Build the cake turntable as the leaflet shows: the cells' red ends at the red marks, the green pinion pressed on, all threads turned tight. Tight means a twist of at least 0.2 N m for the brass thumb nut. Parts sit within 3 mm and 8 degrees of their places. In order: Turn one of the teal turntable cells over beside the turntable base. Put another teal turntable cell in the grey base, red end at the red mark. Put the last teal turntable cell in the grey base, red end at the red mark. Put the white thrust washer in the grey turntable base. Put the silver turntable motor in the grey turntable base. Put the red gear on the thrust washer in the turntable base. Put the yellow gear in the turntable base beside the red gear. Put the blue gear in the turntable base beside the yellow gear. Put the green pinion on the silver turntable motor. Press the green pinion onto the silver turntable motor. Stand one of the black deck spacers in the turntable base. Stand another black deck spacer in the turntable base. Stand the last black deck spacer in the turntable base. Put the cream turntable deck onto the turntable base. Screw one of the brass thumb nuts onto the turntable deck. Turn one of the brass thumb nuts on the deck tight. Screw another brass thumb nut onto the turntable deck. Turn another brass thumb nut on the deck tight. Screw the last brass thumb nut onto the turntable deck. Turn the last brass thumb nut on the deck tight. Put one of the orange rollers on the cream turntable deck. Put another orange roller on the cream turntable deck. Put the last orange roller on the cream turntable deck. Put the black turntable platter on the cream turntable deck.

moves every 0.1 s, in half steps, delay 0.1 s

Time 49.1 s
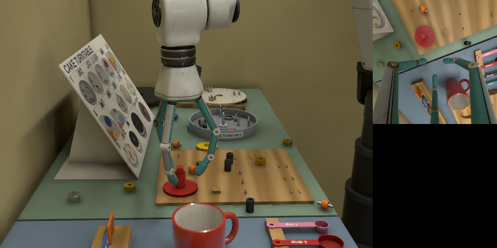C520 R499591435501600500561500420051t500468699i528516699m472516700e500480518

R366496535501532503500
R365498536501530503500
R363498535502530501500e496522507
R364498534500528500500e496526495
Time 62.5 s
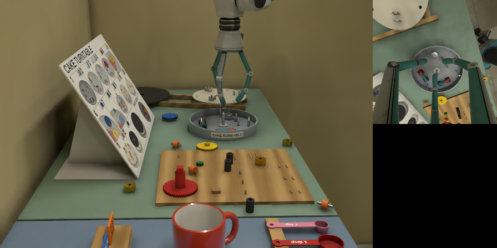C520 R535593560499600500553500415048t500469699i526515700m474515700e616508605

R461482373
R460492367
R460496367
R460496367
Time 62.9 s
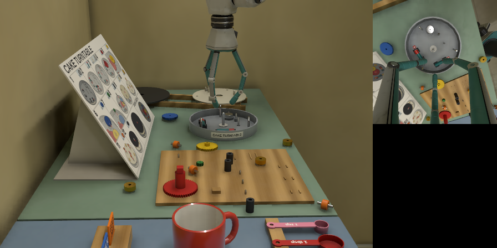C520 R528590539500600501553501415048t500469699i526515700m474515700e598502600

R461496368
R461498368
R461498368
R461498368
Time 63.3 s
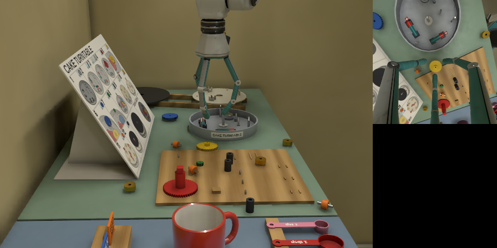C520 R520590516500600501553501415048t500469699i526515700m474515700e578497588

R461496368e409466399
R461496368
R460496370
R460496370
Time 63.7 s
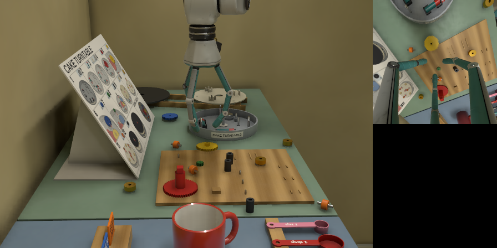C520 R513590494500600500553500416048t500469699i526515700m474515700e562492571

R460498370
R461498368e443494383
R460496370
R463498376
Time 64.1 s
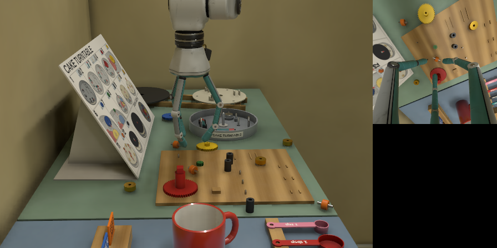C520 R506590472500600500553500415048t500469699i526515700m474515700e550490551

R473510406
R486524439
R493520472
R499510490
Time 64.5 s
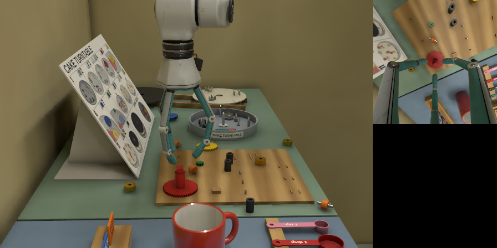C520 R501593457500600500553500415048t500469699i526515700m474515700e544491534

hold
hold
hold
hold
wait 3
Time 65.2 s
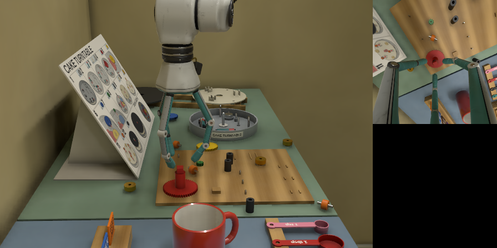C520 R501593456500600500553500415048t500469699i526515700m474515700e544492533

R506518499t500504500i496497500m504497500
R506538499
R506554499501500498500t500504500i496497500m504497500e495526485
R504552498t500504500i496498500m504498500
R504534498t500504500i496498500m504498500
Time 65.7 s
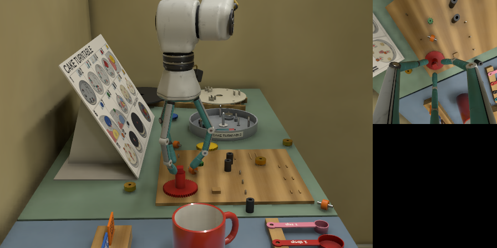C520 R501599456500600500554500416039t500473699i522513699m478513699e543495532

R504516500t500504500i496498500m504498500
Rt500504500i496498500m504498500
Rt500504500i496498500m504498500
Rt500504500i496498500m504498500
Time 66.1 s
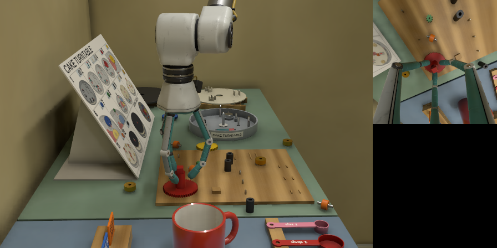C520 R501603456501600500553500415028t500479699i518510699m482510699e543497531

Rt500504500i496498500m504498500
Rt500504500i496498500m504498500
Rt500504500i496497500m504497500
Rt500499500i499499499m501499499
Rt500504498i493496497m508496497
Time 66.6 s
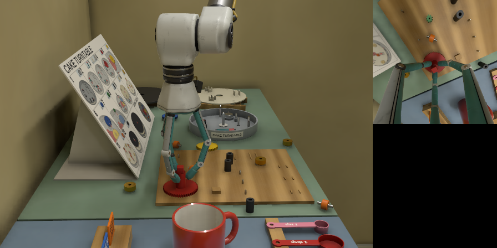C520 R501603456501600500553500415018t500484699i513507700m486508700e543497531

R503490499t500510496i486493494m514492494
R503474499t500514495i482491493m518490493
R506450509
R513430529
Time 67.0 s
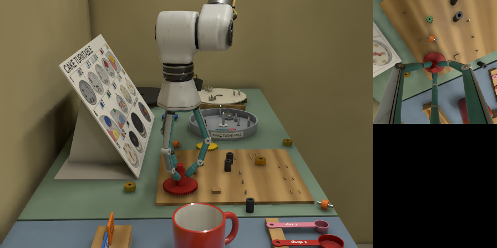C520 R501601456501600500553500415016t500485698i512507699m487507699e543496531

R522426560t500511497
R532442593e534470601
R539464616e543480613
R543484625e551490619
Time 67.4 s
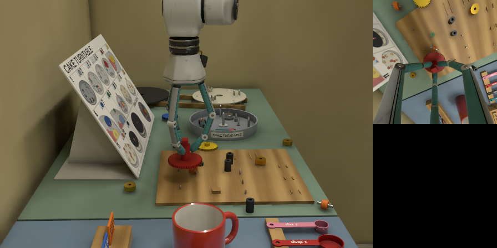C520 R505591467500600500553500415016t500485698i512507699m487507699e546491542

R544494626
R544498626
R544498626
R544496626
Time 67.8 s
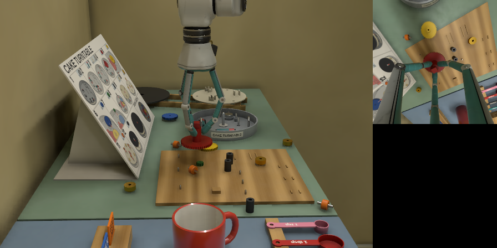C520 R512590489500600500553500415016t500485698i512507699m487507699e556491562

R544498626
R544498626
R543498628
R544496626
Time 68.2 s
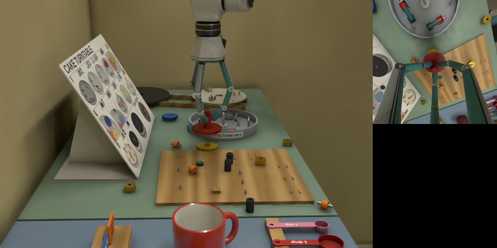C520 R519590511500600500553500415016t500485698i512507699m487507699e570494580

R544496626
R544498626500500500500
R543498625
R542498622
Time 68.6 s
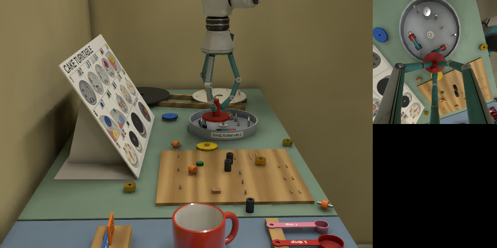C520 R526590532500600499553499415016t500485698i512507699m487507699e588500595

R536502605
R528514573
R516518543
R508514517
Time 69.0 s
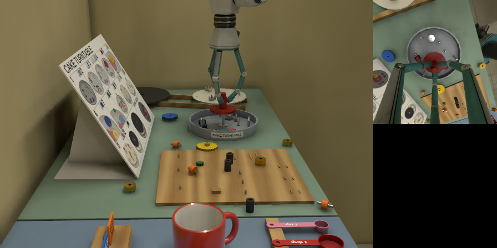C520 R532591549500600499553499416016t500485698i512507699m487507699e605505602

hold
hold
hold
hold
hold
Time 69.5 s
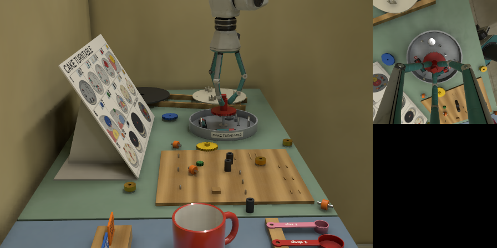C520 R532593551500600500553500415016t500485698i512507699m487507699e606505603

hold
R501496498
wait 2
R502502497
R502508497
R502512497
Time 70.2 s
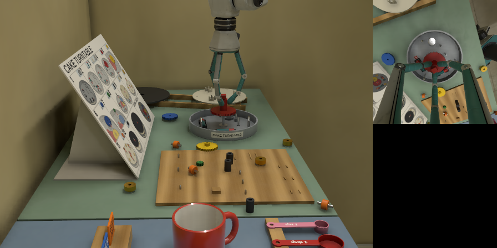C520 R532593551500600500553500415016t500485698i512507699m487507699e606505603

R501512498m518489493
hold
hold
hold
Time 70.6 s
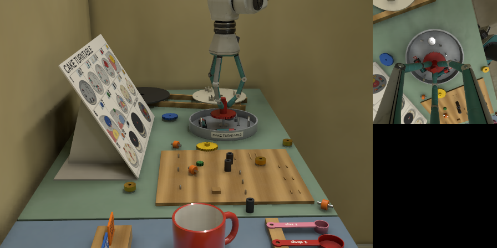C520 R532595550501600500553500415016t500485698i512507699m488507699e605505603

hold
R503512499
R503526499
R503538499
R503534499
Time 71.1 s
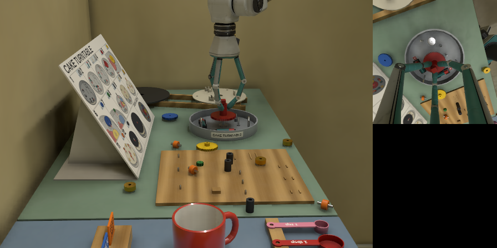C520 R532597551501600500553499415016t500485698i512507699m487507699e605505602

R503524499
hold
hold
hold
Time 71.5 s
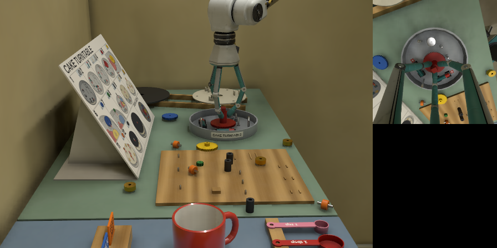C520 R532602551501600500553499415016t500485698i512507699m488507699e604504602

R503498499t500508498i487494496m514492495
R503500499t500503499i496498498m505497498
Rt500499500i501500500m499500500
Rt500499500i501500500m499501500
R504490498t500498500i501501500m499501500
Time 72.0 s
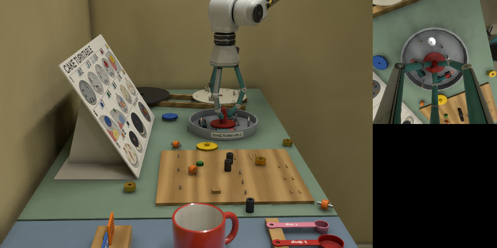C520 R532603551500600500553500415019t500484699i513508699m486508700e604504602

R504480498t500498500i502501500m498501500
R504470498t500494500i506503500m494503500
R503468499i506503500e509506501
R501476498t500497501e506508501
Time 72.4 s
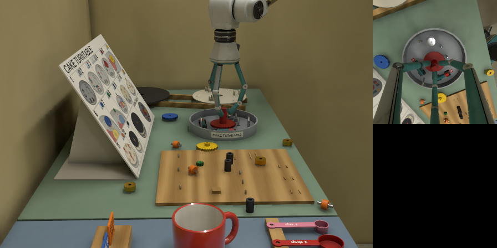C520 R532600551500600500553500415028t500479699i517510699m482510700e605504602

Rt500499501
hold
hold
hold
R503478495t500495500i505503500m496503500
